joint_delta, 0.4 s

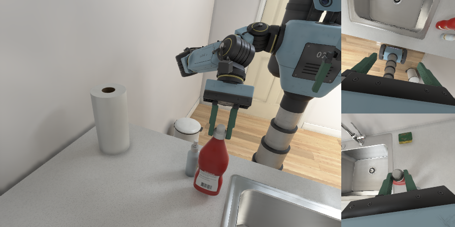R joints 62 47 -48 103 51 -82 36, 583 -263 226, 63 8 -77, 12 -99 0, 30. L joints 112 10 -88 83 111 -98 75, 422 -12 328, 0 0 -100, 0 -100 0, 110. Torso joints 375. Camera 982 -241 506, -79 -30 -53, -39 92 6

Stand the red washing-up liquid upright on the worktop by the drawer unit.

R503500503486502507487494 L500500500501500500501500
